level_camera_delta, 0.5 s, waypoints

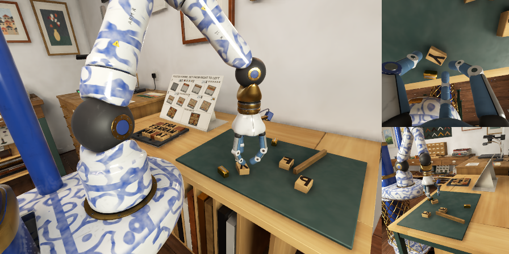R 148 302 479, 0 100 1, 4 0 -100, 44, tips 0 -58 147, 14 8 147, -14 8 147. Base. Camera 372, -3 36 93, 100 7 0

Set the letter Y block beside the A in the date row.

R496534500500501500499t500500500i500500500m500500500 B500500500
